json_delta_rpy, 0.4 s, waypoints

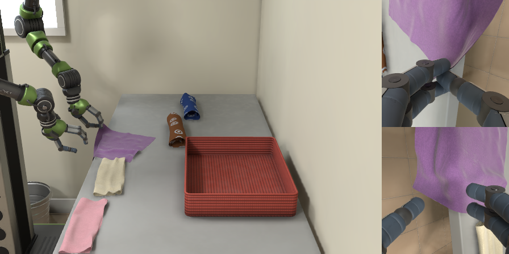R 244 -111 840, 65 32 -69, 73 -1 69, 44, tips 0 -31 146, 12 30 147, -12 30 147. L 285 115 831, 74 -10 -66, -67 1 -75, 0, tips 0 -1 144, 12 -3 147, -12 1 145. Base. Camera 671 -1801 1587, 0 93 -37, 100 0 0

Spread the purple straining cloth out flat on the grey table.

{"right": {"position": {"x": -4.0, "y": -8.0, "z": 14.0}, "rotation": {"roll": -3.9, "pitch": 4.1, "yaw": -3.7}, "grip": 0.44, "thumb": {"thumb_x": 0.0, "thumb_y": -5.2, "thumb_z": 0.0}, "index": {"index_x": 0.0, "index_y": 5.1, "index_z": 0.0}, "middle": {"middle_x": 0.0, "middle_y": 4.5, "middle_z": 0.0}}, "left": {"position": {"x": -0.4, "y": 0.0, "z": -0.8}, "rotation": {"roll": -0.2, "pitch": 0.0, "yaw": -0.1}, "thumb": {"thumb_x": 0.0, "thumb_y": -23.3, "thumb_z": -15.8}, "index": {"index_x": 0.0, "index_y": 23.7, "index_z": -13.4}, "middle": {"middle_x": 0.0, "middle_y": 18.4, "middle_z": -11.0}}, "base": {"forward": 0.1, "left": 0.0, "turn_left": 0.0}}
